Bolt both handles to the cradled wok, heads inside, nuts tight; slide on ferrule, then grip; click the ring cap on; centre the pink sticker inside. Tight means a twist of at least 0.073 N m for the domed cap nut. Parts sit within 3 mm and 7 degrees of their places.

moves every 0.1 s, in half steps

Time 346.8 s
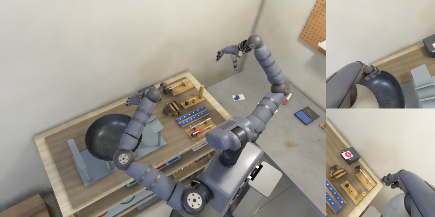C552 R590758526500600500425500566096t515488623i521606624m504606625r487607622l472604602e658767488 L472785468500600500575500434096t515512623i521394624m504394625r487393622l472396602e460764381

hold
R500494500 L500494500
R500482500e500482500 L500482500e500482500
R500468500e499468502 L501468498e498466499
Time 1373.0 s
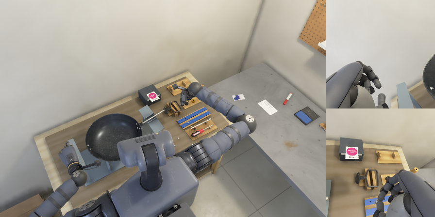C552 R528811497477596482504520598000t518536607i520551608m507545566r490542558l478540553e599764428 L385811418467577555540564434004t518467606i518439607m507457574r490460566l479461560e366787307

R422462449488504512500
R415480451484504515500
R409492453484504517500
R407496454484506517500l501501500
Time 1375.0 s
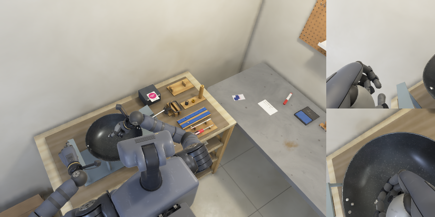C552 R428819443428550452497566575000t517536606i519550608m507543568r490542560l478540555e537812435 L385811417467577555540564434004t518467606i518439607m507457574r490460566l479461560e366787307

R424534455493504510500
R434532457495504506500
R447530463497502503500t501504498i501496498m499501499r500500499l501500499
R458526468t501503498i501497498
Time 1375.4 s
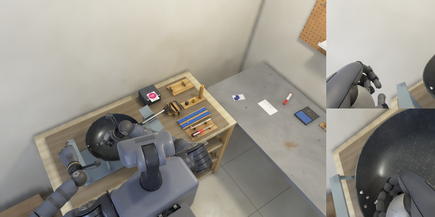C552 R414825434425546452496569572000t518536606i519550608m506544567r490542560l479540554e526817428 L385811417467577555540564434004t518467606i518439607m507457574r490460566l479461560e366787307

R469522477
R479516484m500500501e485502493
R487508490r500500501l500500501
hold
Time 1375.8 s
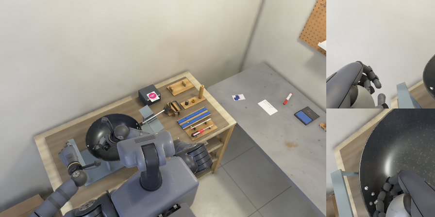C552 R410828430425546452496569572000t518536606i520550608m506544568r490542560l479540554e522818426 L385811417467577555540564434004t518467606i518439607m507457574r490460566l479461560e366787307

hold
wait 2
R496504498
R493506497498498499500
R491506496498496499500
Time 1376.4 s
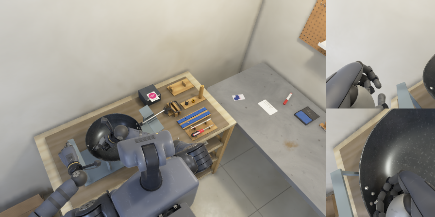C552 R409829430426546451495569572000t518536606i520550608m506544568r490542560l478540555e521818426 L385811417467577555540564434004t518467606i518439607m507457574r490460566l479461560e366787307

R489504495
R491506496500498500500
R495504498
R497502497
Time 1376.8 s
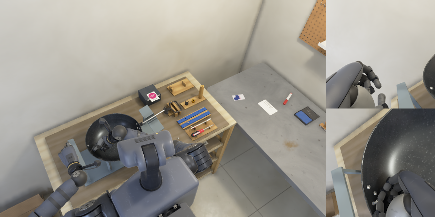C552 R407830429427546450494569572000t518536606i520550608m506544568r490542560l478540555e520818425 L385811417467577555540564434004t518467606i518439607m507457574r490460566l479461560e366787307

R495502496
hold
R498500499
hold
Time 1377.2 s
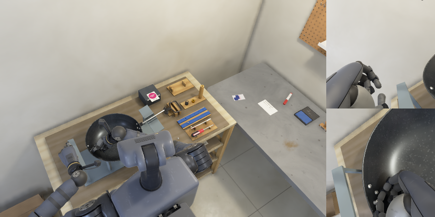C552 R407830429427546450494569572000t518536606i520550608m506544568r490542560l478540555e519818425 L385811417467577555540564434004t518467606i518439607m507457574r490460566l479461560e366787307

R500500500
R500502500
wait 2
R498500499
hold
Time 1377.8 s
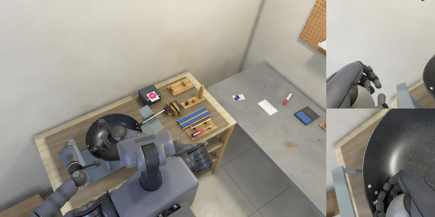C552 R406831429427546450494569572000t518536606i520550608m506544568r490542560l478540555e519818425 L385811417467577555540564434004t518467606i518439607m507457574r490460566l479461560e366787307

hold
R498500499
hold
R501500498
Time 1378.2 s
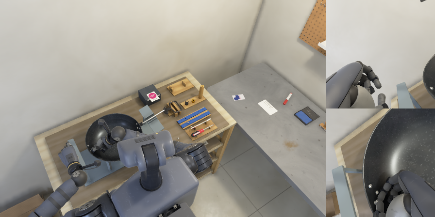C552 R406831429427546450494569572000t518536606i520550608m506544568r490542560l478540555e519818425 L385811417467577555540564434004t518467606i518439607m507457574r490460566l479461560e366787307

hold
hold
R500500500
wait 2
R498502499
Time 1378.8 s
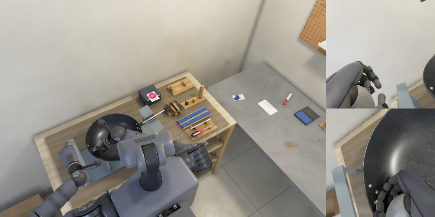C552 R406831428427546450494569572000t518536606i520550608m506544568r490542560l478540555e519818425 L385811417467577555540564434004t518467606i518439607m507457574r490460566l479461560e366787307

R496502498
R497502497
hold
R499502497
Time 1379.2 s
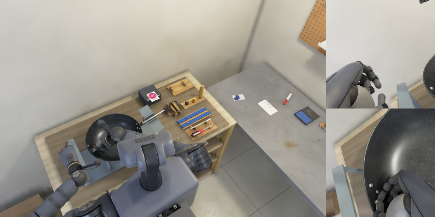C552 R405831428427546450494569572000t518536606i520550608m506544568r490542560l478540555e518818424 L385811417467577555540564434004t518467606i518439607m507457574r490460566l479461560e366787307

hold
R498500499
hold
R500500500
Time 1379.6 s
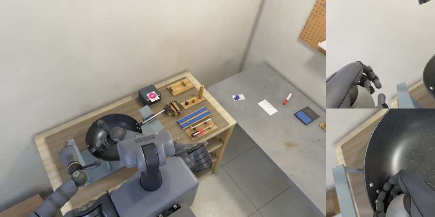C552 R405831428427546450494569572000t518536606i520550608m506544568r490542560l478540555e518818424 L385811417467577555540564434004t518467606i518439607m507457574r490460566l479461560e366787307

hold
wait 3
R503500499
hold
hold
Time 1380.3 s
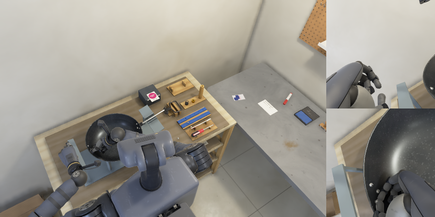C552 R405831428427546450494569572000t518536606i520550608m506544568r490542560l478540555e518818424 L385811417467577555540564434004t518467606i518439607m507457574r490460566l479461560e366787307

hold
Rt500502499i500499499
Rt500501500i500499500
Rt500498500i500501500
Rt500497500i500503500
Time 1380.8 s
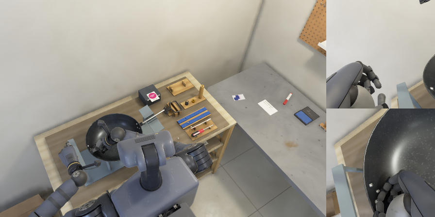C552 R405832428427546450494569572000t518535606i520551608m506544568r490542560l478540555e518818424 L385811417467577555540564434004t518467606i518439607m507457574r490460566l479461560e366787307

Rt500495500i500505500
Rt500494500i499510500m500500502r500500501l500500501
Rt500498500m500499504r500499503l500499502
Rt500501500i499506500m500499505r500498503l501499503
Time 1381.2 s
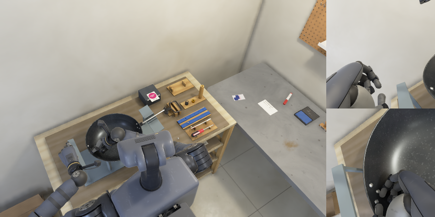C552 R405832428427546450494569572007t518530606i519561608m506543571r490541562l478539556e518818424 L385811417467577555540564434004t518467606i518439607m507457574r490460566l479461560e366787307

Ri499502500m500500504r500499503
Rr500500502
Rt500501500r500500502l500500502
Rm500500501
hold
R501498503 L500488500
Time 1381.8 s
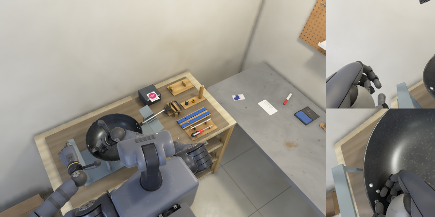C552 R405832428427546450494569572005t518532606i518562608m506543574r490540566l479539559e518818424 L385811417467577555540564434004t518467606i518439607m507457574r490460566l479461560e366787307

R506496505 L501466498
R515486511 L499440508500504504500
R527472519 L497418525500514511500
R534450526 L493410550499524522500
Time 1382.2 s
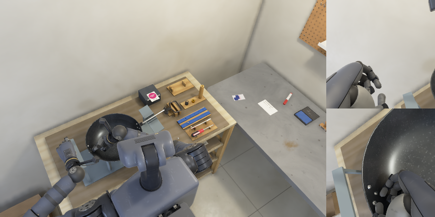C552 R408828430426546450494569572005t518532606i518562608m506543574r490540566l479539559e520818426 L384800420466576556534565433004t518467606i518439607m507457574r490460566l479461560e363783309

R536430527e517476536 L488414571498536534500e480454530
R528412521 L483414578502540540500e482450529
R513402510 L480408568509536539500e486456520
R502410501 L478400554517532536500e492466514
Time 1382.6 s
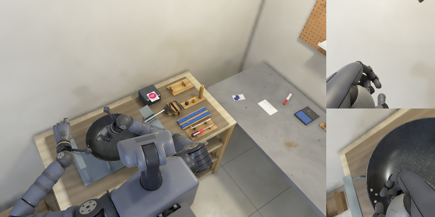C552 R414810435426546450494569572005t518532606i518562608m506543574r490540566l479539560e521811433 L381780436463565566497571429004t518467606i518439607m507457574r490460566l479461560e360773315

R499428497 L476394544524528535500e492470507
R499454497 L474392534526524534500
R500480500 L471392524529518533500
L468390512533512530500
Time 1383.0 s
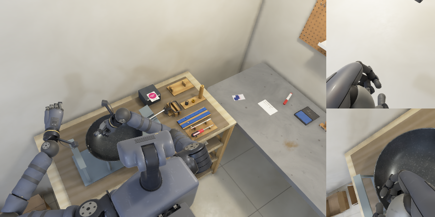C552 R414800434427546450494569572005t518532606i518562608m506543574r490540566l479539560e517807436 L375755444462541583467577446004t518467606i518439607m507457574r490460566l479461560e359768316

L465390500536506527500
L462390492538502524500
L463390490539500524500
L461394485539498524500
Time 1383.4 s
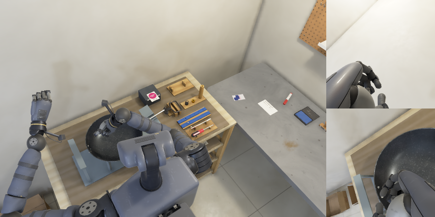C552 R414800434427546450494569572005t518532606i518562608m506543574r490540566l479539560e517807436 L367730443460509591450581469004t518467606i518439607m507457574r490460566l479461560e360773319

L455402473539492520500
L450408460541486516500
L446412449541484512500
L442416443541480512500
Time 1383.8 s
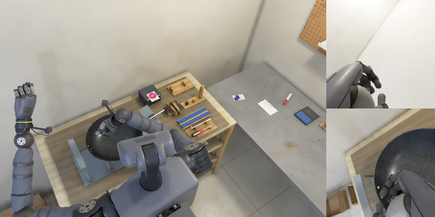C552 R414800434427546450494569572005t518532606i518562608m506543574r490540566l479539560e517807436 L356708435453478586441580488004t518467606i518439607m507457574r490460566l479461560e365787328

L441416441541478512500
L441420441542478510500
L440424438542478508500
L439438431540474503500e558512605
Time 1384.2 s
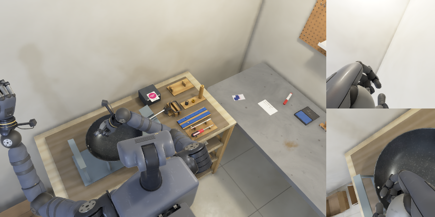C552 R414800434427546450494569572005t518532606i518562608m506543574r490540566l479539560e517807436 L343690421444450566435576502004t518467606i518439607m507457574r490460566l479461560e376795347

L435456420538470498500e557504592
L432470412536468492500e553496581
L429472409537466490500
L446480430527472493500
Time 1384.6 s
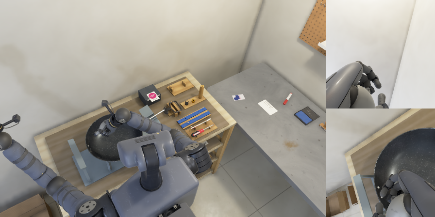C552 R414800434427546450494569572005t518532606i518562608m506543574r490540566l479539560e517807436 L327682401429439535437577508004t518467606i518439607m507457574r490460566l479461560e387794366

L476490470512486497500
L495496491
L500498496503500499500
hold
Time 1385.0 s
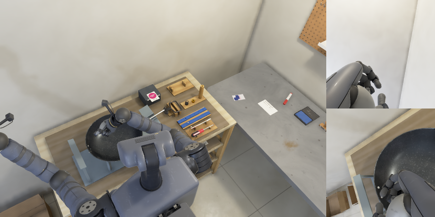C552 R414800434427546450494569572005t518532606i518562608m506543574r490540566l479539560e517807436 L324680397427438527438578509004t518467606i518439607m507457574r490460566l479461560e389792369

hold
L473488464514486498500
L441478425529472493500
L432486412534466487500
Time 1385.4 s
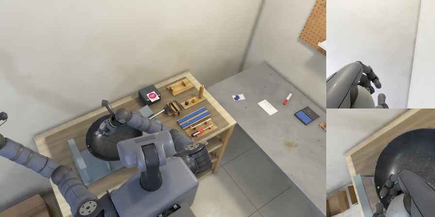C552 R414800434427546450494569572005t518532606i518562608m506543574r490540566l479539560e517807436 L318678388423437513438578511004t518467606i518439607m507457574r490460566l479461560e391786375

L434504413532466482500
L437526415529466474500
L439544416527466468500e522458530
L439552416526464466500e510464518
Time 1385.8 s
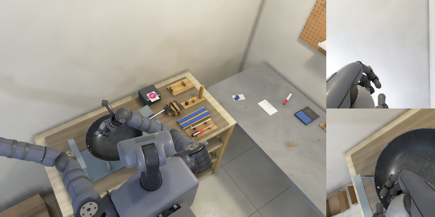C552 R414800434427546450494569572005t518532606i518562608m506543574r490540566l479539560e517807436 L304683368414453480449585515004t518467606i518439607m507457574r490460566l479461560e396774384

L437552415527464464500e497466507
R500500500 L437552415527466464500e491456505
L439554416527466464500e489436506
L449562424524466461500e496426509
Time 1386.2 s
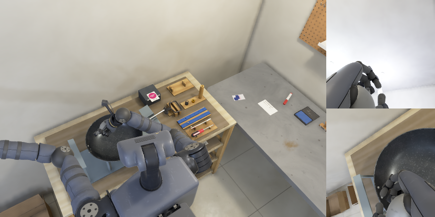C552 R414800434427546450494569572005t518532606i518562608m506543574r490540566l479539560e517807436 L290696349415483451468592523004t518467606i518439607m507457574r490460566l479461560e394764385

L458574437522470455500
Re498500499 L471590452520476450500e507448508
L478602462519480447500e506468505
L480608462518480445500e495478498
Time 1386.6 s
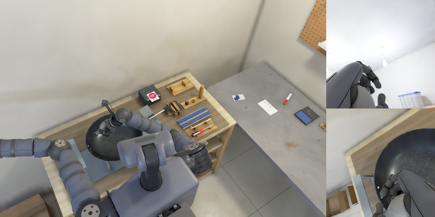C552 R414800434427546450494569572005t518532606i518562608m506543574r490540566l479539560e517807436 L283717337427520435496594534004t518467606i518439607m507457574r490460566l479461560e394753387

L480608462519480443500e484464491
L478608462519480443500e480446482
L482608461519480443500e467446472
L493604477517486442500e473452472
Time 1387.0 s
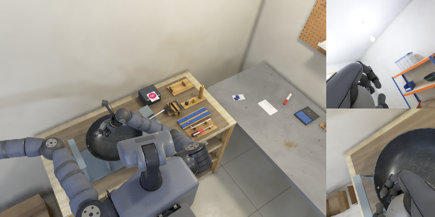C552 R414800434427546450494569572005t518532606i518562608m506543574r490540566l479539560e517807436 L280743328453556432528583549004t518467606i518439607m507457574r490460566l479461560e389745383

L507598494518494440500
L524596511518500440500
L532592521518504440500
L534594522517504438500
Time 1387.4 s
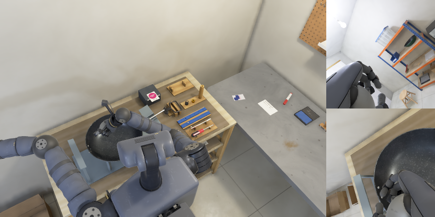C552 R414800434427546450494569572005t518532606i518562608m506543574r490540566l479539560e517807436 L285765330485579440559556558004t518467606i518439607m507457574r490460566l479461560e387734379

L532596521517504438500
L530598520519506438500
L530594520518506440500
L525576518515504452500
